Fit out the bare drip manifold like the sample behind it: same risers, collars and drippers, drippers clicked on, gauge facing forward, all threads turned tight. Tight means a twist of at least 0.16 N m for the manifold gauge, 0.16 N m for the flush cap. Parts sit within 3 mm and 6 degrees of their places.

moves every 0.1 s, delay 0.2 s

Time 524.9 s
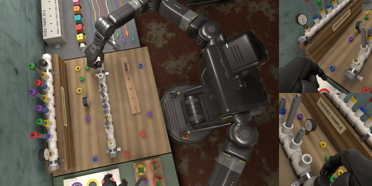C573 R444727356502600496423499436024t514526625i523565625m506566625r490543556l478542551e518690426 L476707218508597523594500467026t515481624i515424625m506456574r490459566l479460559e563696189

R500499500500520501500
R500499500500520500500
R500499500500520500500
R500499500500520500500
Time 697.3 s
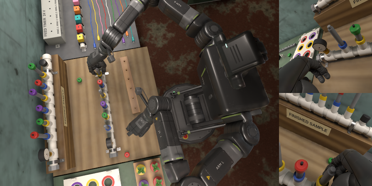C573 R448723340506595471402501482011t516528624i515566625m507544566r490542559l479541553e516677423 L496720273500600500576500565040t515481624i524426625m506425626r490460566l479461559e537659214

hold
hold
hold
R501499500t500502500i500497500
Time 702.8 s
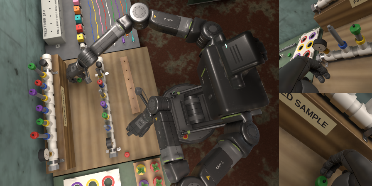C573 R416742339500600500402500482027t515526624i523568626m506568625r490540566l479539559e500682394 L496720273500600500576500566040t515481624i524426625m506425626r490460566l479461559e537659214

Rt500503500i500495500m500496500
Rt500498500i500500499m500495500
hold
Rt501509498i500495499m500498499r500500499l500500499
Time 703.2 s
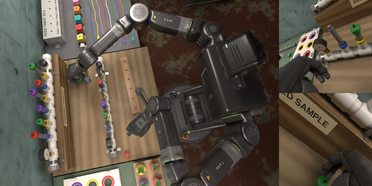C573 R415742339500600500402500482021t515527625i524563626m506564625r490540566l478539560e500683394 L496720273500600500576500565040t515481624i524426625m506425626r490460566l479461559e537659214

R502491500t501517496i499492499m500497498r500500497l501500497
R502478500t500513497i499495499m500499498
R505461500t501511497i499494498m500496498r500500497l501501497
R510448500t501513497i499492498m500494498r500500497l501500498e504475506
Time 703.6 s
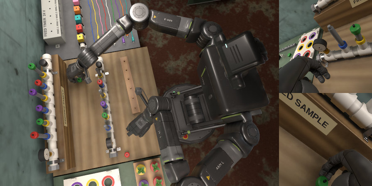C573 R416741339500600500402500482019t515529624i524563626m506563625r490540564l479539558e500682394 L496720273500600500576500565040t515481624i524426625m506425626r490460566l479461559e537659214

R518441501t502513497i499491498m500493498r500500497l500500498e507470511
R526440501t502514496i498491497r500500497l500500498e510469515
R535446501r500500497l500500498e512473519
R542452502t502517495i498491497m500493497l500501498e514477522
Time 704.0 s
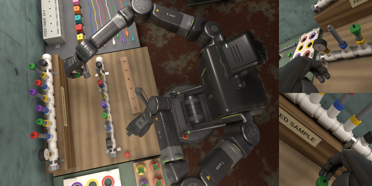C573 R420722339500600500402500482018t515529624i524562626m506563625r490540561l479540555e501674397 L496720273500600500576500565040t515481624i524426625m506425626r490460566l479461559e537659214

R548458502t503519494i498490496m500492496r500501498l500501498e516479524
R550462502t503520494i498489496l500501498e516482523
R545473501r499501498e515486519
R534487501r499501499l500501499
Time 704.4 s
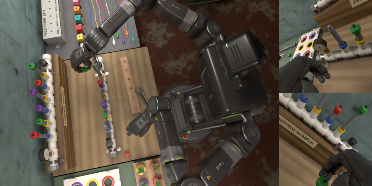C573 R435704340500600500402500482018t515529624i523562625m506562625r490540558l479541552e507664406 L496720273500600500576500565040t515481624i524426625m506425626r490460566l479461559e537659214

R521499500
R509501500
Rr500502499
hold
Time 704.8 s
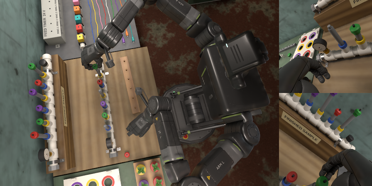C573 R447700340500600500402500482018t515529624i523562625m507562625r490541557l478542551e512661412 L496720273500600500576500565040t515481624i524426625m506425626r490460566l479461559e537659214

hold
R502499499
R502500499
R502502498
R501504499
R501505499
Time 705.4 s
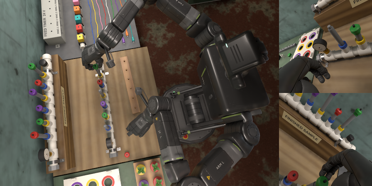C573 R447700340500600500402500482018t515529624i523562625m507562625r490543556l478542551e512661412 L496720273500600500576500565040t515481624i524426625m506425626r490460566l479461559e537659214

R501505500
R501505500
R501504500
hold
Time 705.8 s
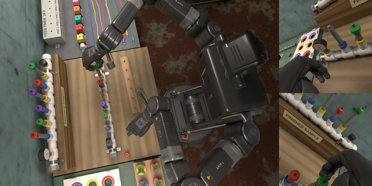C573 R447702340500600500402500482018t515529624i523562625m507562625r490543556l478542551e512662413 L496720273500600500576500565040t515481624i524426625m506425626r490460566l479461559e537659214

hold
hold
Rt501511497i499494498m500496498
R501498500t500501500i500499500m500499500
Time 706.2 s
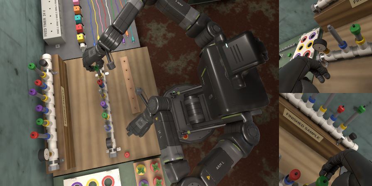C573 R447703340500600500402500482018t515529624i523562625m507562625r490543556l478542551e512662413 L496720273500600500576500565040t515481624i524426625m506425626r490460566l479461559e537659214

Rt500499500i500501500m500501500
Rt500499500i500501500m500501500
Rt500499500i500502500m500502500
Rt500498500i500503500m500503500
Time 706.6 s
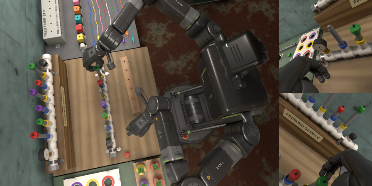C573 R447703340500600500402500482021t515527625i524563625m507563625r490543556l478542551e512662413 L496720273500600500576500565040t515481624i524426625m506425626r490460566l479461559e537659214

Rt500493500i500508500m500508500r500499502l500499501
Rt500495500r500498506l500500503
Rr500499504l500499503
R501495499r500497504l501498506
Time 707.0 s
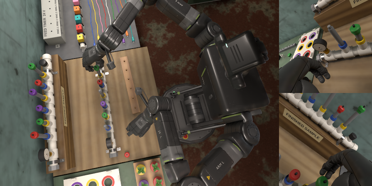C573 R447703340500600500402500482031t515523625i524569625m507569625r490542557l478541552e512662413 L496720273500600500576500565040t515481624i524426625m506425626r490460566l479461559e537659214

R501490499r500498504
R502486500t500507500i500495500m500495500r500499505l501499505
R503489501t500506500
Rt500505500i500495500r500501502l500500501
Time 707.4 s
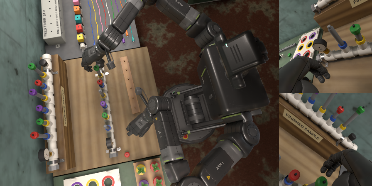C573 R447702340500600500402500482036t515521624i524572625m507572625r490539562l479539557e512662413 L496720273500600500576500565040t515481624i524426625m506425626r490460566l479461559e537659214

Rt500505500i500495500m500495500
Ri500495500
Rt500504500i500495500m500495500
Rt500504500i500495500m500495500
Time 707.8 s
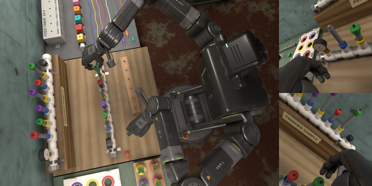C573 R448699340500600499402500482023t515528625i524566625m507566625r490540566l479539560e512661413 L496720273500600500576500565040t515481624i524426625m506425626r490460566l479461559e537659214

Rt500505500i500495500m500495500
Rt500505500i500495500m500495500
Rt500502500i500498500m500499500
Rt501508498i499495499m499496499r500500499l500500499
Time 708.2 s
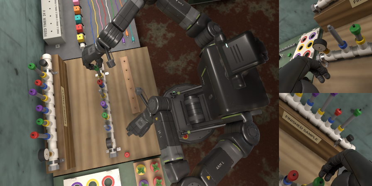C573 R448699340500600500402500482011t515533625i524559626m507560625r490540566l479539560e512661413 L496720273500600500576500565040t515481624i524426625m506425626r490460566l479461559e537659214

R501499500t500502499i500498499m500499499r500500499l501500500
R501501500t501508497i499495498m500496498r500500499l500500499
R501504500t499498501i500502501m500500501r500500501l500500501
R501506499
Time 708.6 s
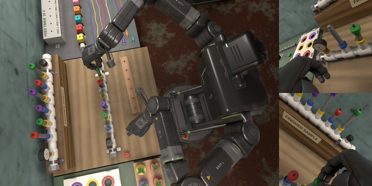C573 R448699340500600500402500482001t516540623i523554625m506556625r490540565l479539559e512661413 L496720273500600500576500565040t515481624i524426625m506425626r490460566l479461559e537659214

R501506500t500499500i500501500m500501500
R501509500t500498501i501503501m500501501
R501511500i501505501
R501513500i502506502m500503502
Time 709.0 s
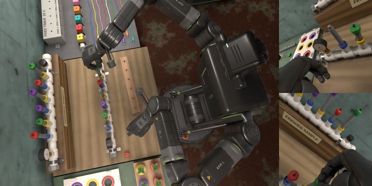C573 R448700340500600499402500482000t515539624i523553624m506555624r490540566l478539560e512661413 L496720273500600500576500565040t515481624i524426625m506425626r490460566l479461559e537659214

R501515501i502508502
R501518501i502508503
R501520501i502509503m501504503
R501522502t500497501i502509504m501505504
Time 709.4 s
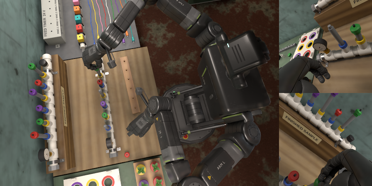C573 R448700339499600499402498482000t515539624i523552623m506554624r490540566l478539560e512662413 L496720273500600500576500565040t515481624i524426625m506425626r490460566l479461559e537659214

R499500501501500499500t500496501i502510504m501506504 L499500500
R500500501501500498500
R499501500i502510503m501506503
Rt500501500i500500499
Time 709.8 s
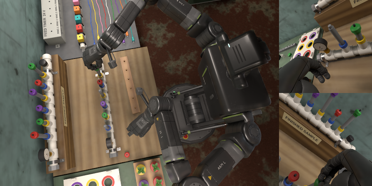C573 R448700340498600499402498482001t515538624i523553625m506555625r490540566l478539560e512662413 L496720273500600500576500565040t515481624i524426625m506425626r490460566l479461559e537660214

Ri499495498m500506503
Ri499494498
R503497500500500499500t500497499i499500499m500510502 L503496496
R503487499m500510502 L506491489
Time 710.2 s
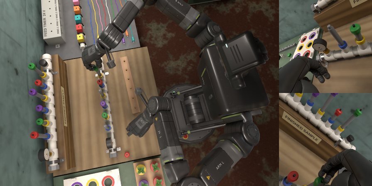C573 R447700340499600499402499482006t515537625i525560626m507556625r490540566l478539560e512662413 L496720273500600500576500565040t515481624i524426625m506425626r490460566l479461559e537659214

R509480495t500496500i500504500m500510502 L512482479
R520482486t500492500i500508500m500506499 L518474468
R532495476t500488500i500512500m500507498e499490492 L522468461
R540509469t500487500i500512500m500507498e497493490 L523466458
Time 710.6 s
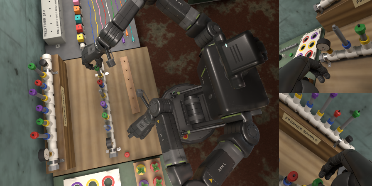C573 R448697339500600499402500482014t515534624i524560625m506566627r490540566l478539560e512661412 L497717269500600500576500566040t515481624i524426625m506425626r490460566l479461559e540658211

R543519467e494496486 L522466459
R544526468e492499484 L522467459
R543526468 L522466460
R544527468 L523466459
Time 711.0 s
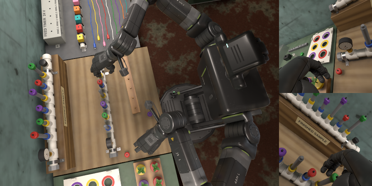C573 R464700327500600500402500482038t515520624i524573625m506574625r490540566l478539560e510658408 L507703252500600501576500565040t515481624i524426625m506425626r490460566l479461559e561656195

R544527468 L523467460
R543526468 L521468461
R543527468 L519471465e535507488
R542527469 L515476472e527504493
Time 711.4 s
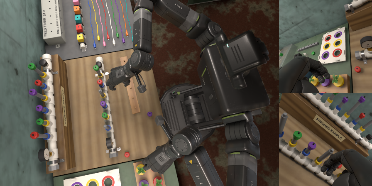C573 R478709317500600499402500482040t515519624i524574625m506574625r490540566l478539560e507658401 L514692238500600501576500565040t515481624i524426625m506425626r490460566l479461559e574658188

R543527469e489502454 L511484482
R543527469e491503450 L505492493
R542527470e493505448
R542528470
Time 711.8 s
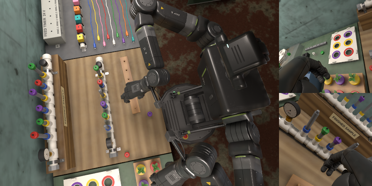C573 R494719304500600500402500482040t515519624i524574625m506574625r490540566l478539560e502659386 L520683227500600501576499565040t515481624i524426625m506425626r490460566l479461559e585660184

R536527475 L501499501
R526524482 L501498501
R514519491
hold
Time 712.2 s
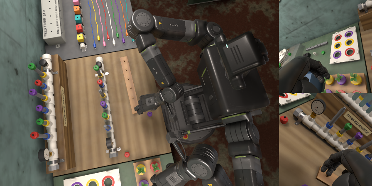C573 R511731291500600500402500482040t515519624i524574625m506574625r490540566l478539560e500664363 L520683226500600501576500565040t515481624i524426625m506425626r490460566l479461559e585661184

hold
R500499501
hold
hold
